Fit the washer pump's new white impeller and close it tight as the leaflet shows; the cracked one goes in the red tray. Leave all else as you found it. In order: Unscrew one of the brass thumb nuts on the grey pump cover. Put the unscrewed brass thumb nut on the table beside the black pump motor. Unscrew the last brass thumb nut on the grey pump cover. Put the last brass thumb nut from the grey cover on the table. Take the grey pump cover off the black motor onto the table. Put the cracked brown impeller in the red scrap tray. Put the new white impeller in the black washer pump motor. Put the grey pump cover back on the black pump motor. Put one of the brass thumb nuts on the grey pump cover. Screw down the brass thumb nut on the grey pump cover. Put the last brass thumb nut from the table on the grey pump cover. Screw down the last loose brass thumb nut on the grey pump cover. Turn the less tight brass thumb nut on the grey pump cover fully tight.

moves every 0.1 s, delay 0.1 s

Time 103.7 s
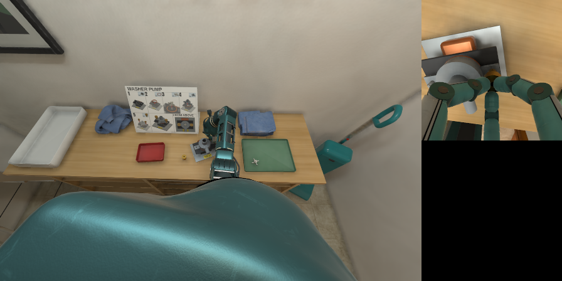C560 R504692365501600501597499475009t500489651i510506652m487507653e512631294

R499508499498452501500t500495502i503502502
R499508499498474501500t500495503
Rt500495503m503498499
Rt500494503i504502503
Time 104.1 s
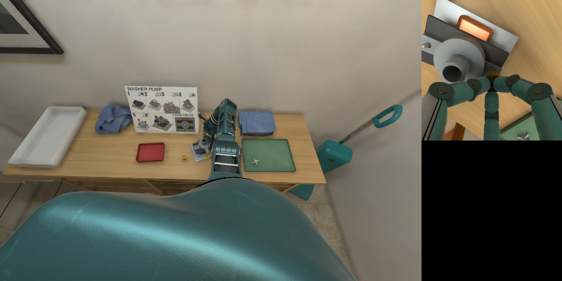C560 R504692365500600500596500528009t500489651i510506651m487508653e514620306

Rt500494503
R499504499t500488503i510506503m498501499
R499496499499498500500t500480503i516509503m492504499
R499491499500508500500t500479501i522512501m487507498
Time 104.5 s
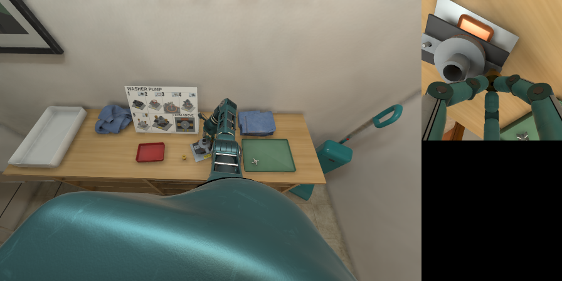C560 R504691364500600500596500529015t500482654i512507652m487508652e514620306

R499492500500528500500t500492499m490506500
R500497498500544500500t500500498i504502499
R500498498500549500500t500503499i497498499
R499499499500550500500i494497500
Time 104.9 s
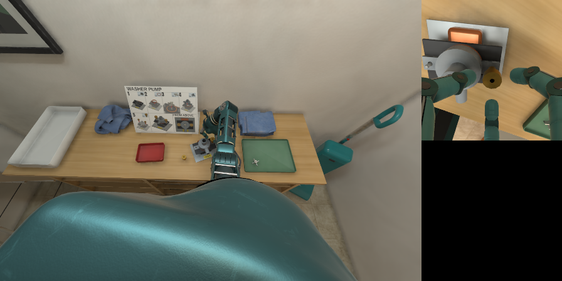C560 R504689364501600500599499484044t500470653i529517653m476514652e513627297

R499500500501550500500
R499501500501550500500t500501500i498499500
R499501500500550500500
R499503500501541500500
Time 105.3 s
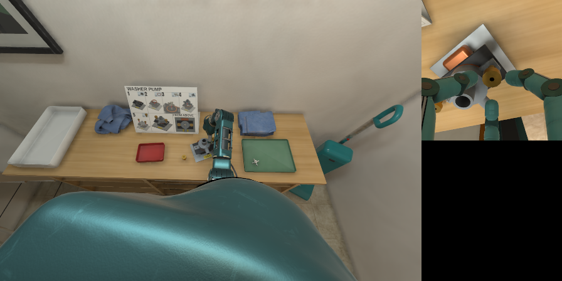C560 R504689364500600499562499421040t500472652i524514653m476514652e510635285

R500509499501522500500
R500514499
R500514500
R500511500
